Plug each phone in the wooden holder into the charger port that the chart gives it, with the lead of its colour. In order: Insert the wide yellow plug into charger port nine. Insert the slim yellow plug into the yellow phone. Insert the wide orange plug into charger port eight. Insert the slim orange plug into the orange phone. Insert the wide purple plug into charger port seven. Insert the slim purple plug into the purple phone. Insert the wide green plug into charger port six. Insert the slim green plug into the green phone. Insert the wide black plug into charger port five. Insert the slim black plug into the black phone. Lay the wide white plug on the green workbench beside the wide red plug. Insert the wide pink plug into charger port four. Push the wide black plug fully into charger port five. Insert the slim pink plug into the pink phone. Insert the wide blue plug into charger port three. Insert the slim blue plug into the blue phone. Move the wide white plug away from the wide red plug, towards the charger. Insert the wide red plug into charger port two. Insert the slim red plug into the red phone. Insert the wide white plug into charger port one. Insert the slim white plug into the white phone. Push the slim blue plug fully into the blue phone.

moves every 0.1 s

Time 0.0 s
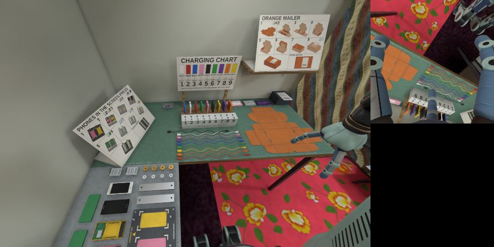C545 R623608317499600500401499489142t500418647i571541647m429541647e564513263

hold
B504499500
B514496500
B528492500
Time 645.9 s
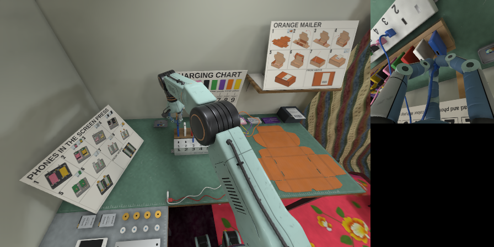C545 R493633389516599496453511587001t500496646i514507643m497505647e519561314

hold
hold
hold
R500502499498504500500
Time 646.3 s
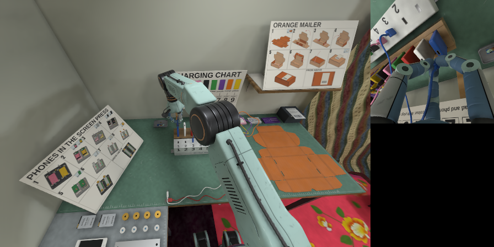C545 R492633389516599496453512588001t500496646i514507643m497505647e519561314

R500503498497508501500
R499504498497510501500
R499504498497510501500
R500505498497506500500
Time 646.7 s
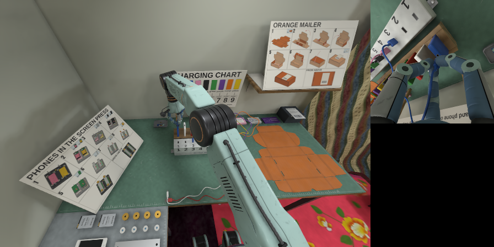C545 R492635388514598489466515593001t500496646i514507643m497505647e519566316

R500504500
R500504500
R500504500
R500503500
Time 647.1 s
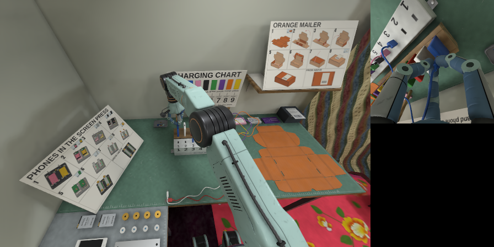C545 R492636388514598488466516593001t500496646i514507643m497505647e519567317

R500503500t500522486i480490488m526482477
R500503500t500524483i477488485m529480473
Rt500526481i475487482m531479469
hold
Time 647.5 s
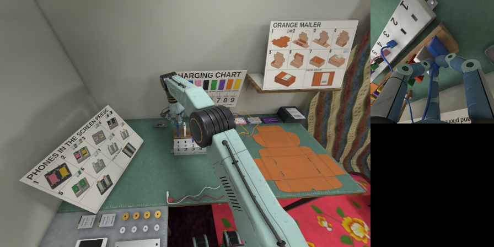C545 R492636388514598488466516593001t500496646i514507643m497505646e519567317

hold
R500504500500497500500
R500505500500494500500
R499506500500494499500
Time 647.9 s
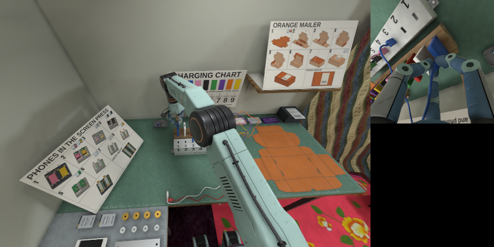C545 R492637388514598489461515591001t500496646i514507643m497505646e519567317

R499506500500496498500
R500507500499502499500
R501507500499508501500
R501507500500511501500i475487483
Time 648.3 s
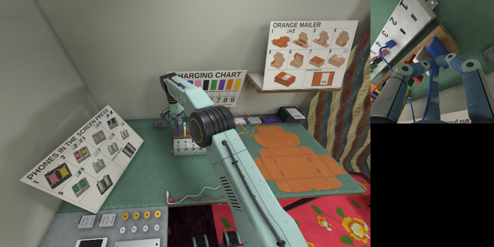C545 R492637388514598489467515593001t500496646i514507643m497505646e518567317

R500507500500510500500
R500507500499504500500
R500507500499497499500
R500507501500491499500
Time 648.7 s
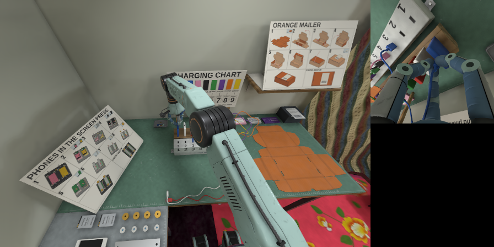C545 R492637388513598488469515594001t500496646i514506643m497505646e519568317

R500508501500490499500
R500508500501496500500
R500507499502503500500
R500506499500506499500
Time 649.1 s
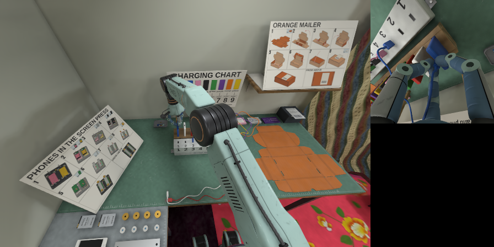C545 R492638388513599491465513593001t500496646i514506643m497505646e519565316

R500506500497505498500
R500507501496501499500
R501507501496497500500
R501507501498495501500
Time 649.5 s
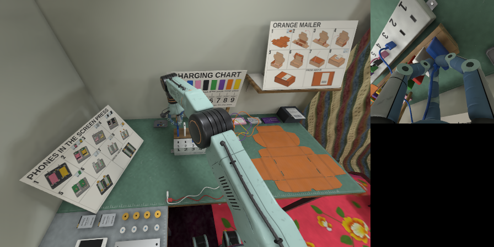C545 R492638389514598486466517592001t500496646i514506643m497505646e518570318

R500507500501496502500
R500507499502499500500m530479470
R500507499501502498500
hold
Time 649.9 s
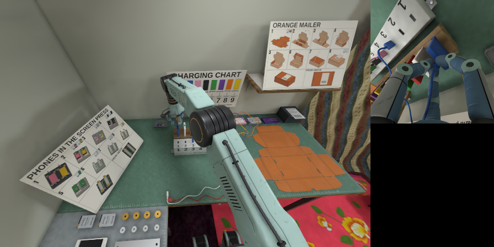C545 R492638389513598489466515593001t500496646i514506643m497505646e519567317

hold
hold
R500505500t500522484i477489485m527481474
R500503500t500506493i488495494m511490488
R500502500t500487500i501503502m490502499
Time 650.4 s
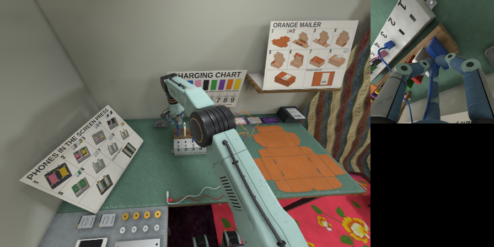C545 R492638388514598489466515593002t500494645i514506643m496505645e519567317

R500501500t500482501i507506504m482507501
Rt500483502i508507505m483508502
Ri507506503
R500498500i503502501
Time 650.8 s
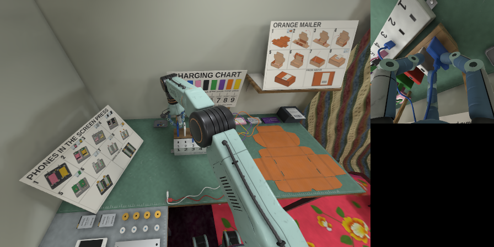C545 R492638388514598488466516593032t500476647i521513647m480512647e519567317

R500495500i500500499m499501500
R500491500i499499500
R500486499
R497480499
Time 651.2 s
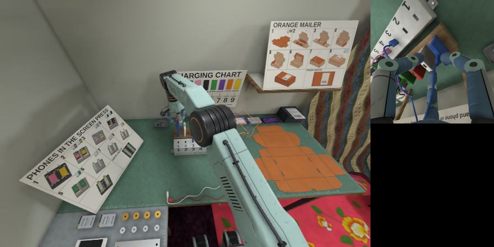C545 R492633388514598489466516593033t500476647i521512647m479512647e519566316

R495478500
R496487500
hold
hold
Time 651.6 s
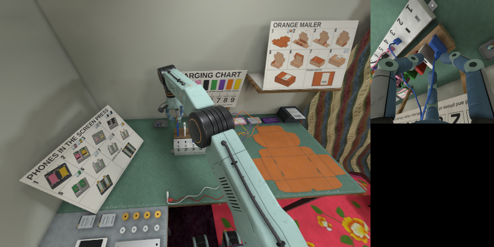C545 R490628388514598489466516593032t500476647i521512647m479512647e518567316

hold
R487496500
R475493498
R471494489500499501500
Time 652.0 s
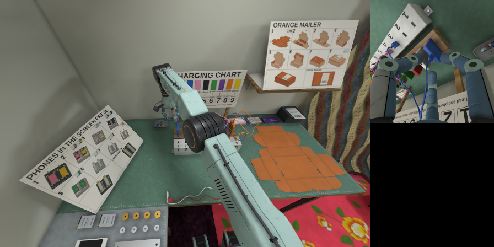C545 R484627387514598489466516593032t500476647i521512647m479512647e514574317

R473495480501498502500
R477495472502497502500
R486499465501497502500
R494502459501497503500
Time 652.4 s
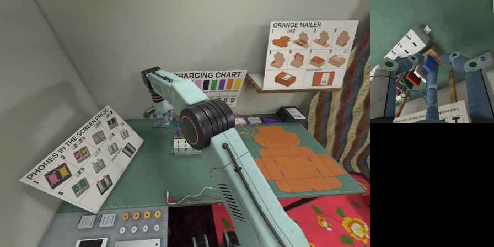C545 R476626374512599491461513591032t500476647i521512647m479512647e513557308

R498504453501497503500
R499506446501497503500
R500511444501496503500
R502517445501496503500
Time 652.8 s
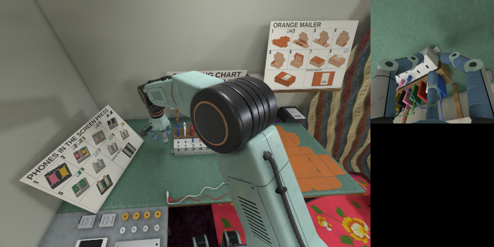C545 R475629354508600494457509590032t500476647i521512647m479512647e519536293

R505524449501496503500
R507529452501496503500
R509533453501497503500
R509534454501497502500
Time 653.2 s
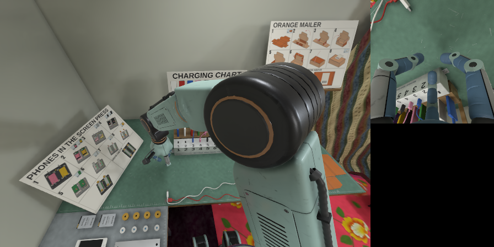C545 R477641332503600498451504587032t500476647i521512647m479512647e523527283

R509534456501496502500
R508534456501496503500
R508531459501497502500
R507525466
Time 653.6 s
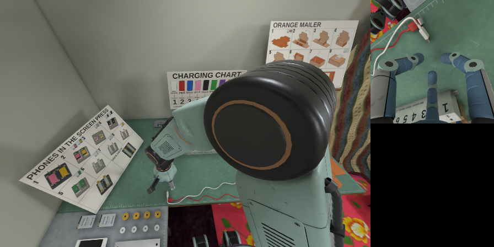C545 R481656314501600500447500585032t500476647i521512647m479512647e522525279

R505519474
R504514481500500501500
R502508490
R501503496
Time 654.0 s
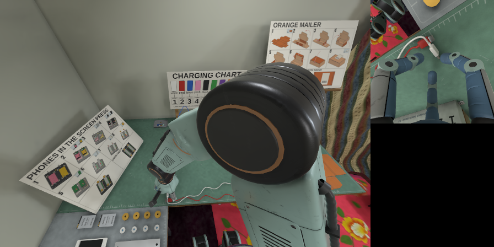C545 R483662305500600501446499584032t500476647i521512647m479512647e520525279

hold
hold
Rt500503500i499499500m501499500
Rt500504501m503498500
hold
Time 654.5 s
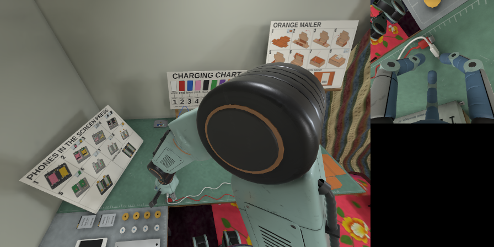C545 R483662305500600500446499584029t500478647i520512647m481511647e520525279

Rt500504501m503498501
Rt500504501m503498501
Rt500504501m503498501
Rt500505500m503498500
